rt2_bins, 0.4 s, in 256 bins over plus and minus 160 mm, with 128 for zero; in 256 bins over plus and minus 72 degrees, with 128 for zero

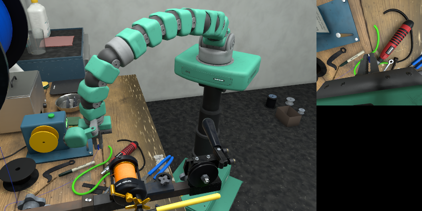R 704 -175 82, -7 -7 -100, -69 72 0, 7. Camera 1239 422 736, -72 -45 -53, -53 85 0

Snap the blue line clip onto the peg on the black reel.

0 146 162 181 147 109 127 255
